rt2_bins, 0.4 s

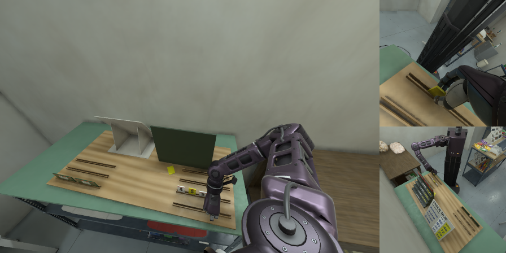R 222 -257 53, 7 -8 -99, -67 73 -10, 17, tips 13 24 104, 20 54 106, 5 54 106, -8 33 55, -18 33 50. Base. Camera 120 -54 685, 63 -46 -63, -59 -81 0

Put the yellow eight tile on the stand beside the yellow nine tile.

0 128 128 127 128 128 128 232 128 132 128 127 123 128 128 124 128 128 128 128 128 128 128 128 128 128
